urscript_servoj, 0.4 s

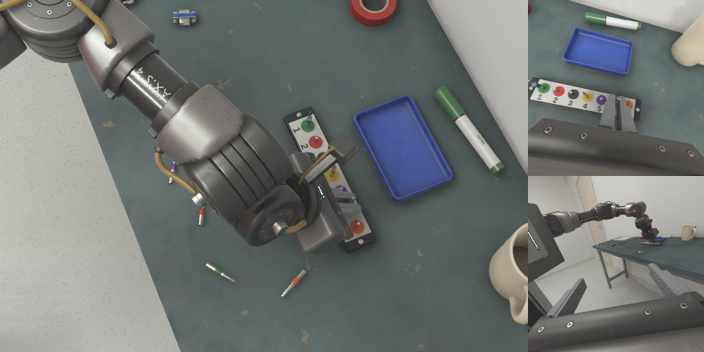R joints 48 36 -32 102 -64 37 -129, 481 -91 147, -20 98 -7, 98 20 2, 110. L joints 99 51 -110 80 -67 -29 -18, 657 552 31, 44 44 -78, 71 -71 0, 6. Torso joints 596. Camera 655 186 1012, -10 34 -93, 93 37 3
servoj([0.8324, 0.6290, -0.5562, 1.7736, -1.1126, 0.6407, -2.2500]) # right
rq_move(0) # right
servoj([1.7337, 0.8853, -1.9284, 1.3934, -1.1655, -0.5023, -0.3159]) # left
rq_move(242) # left
set_torso([0.596])

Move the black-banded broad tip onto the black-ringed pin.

servoj([0.8321, 0.6287, -0.5556, 1.7757, -1.1122, 0.6395, -2.2487]) # right
servoj([1.7588, 0.8884, -1.9189, 1.3986, -1.1984, -0.4948, -0.3138]) # left
rq_move(255) # left
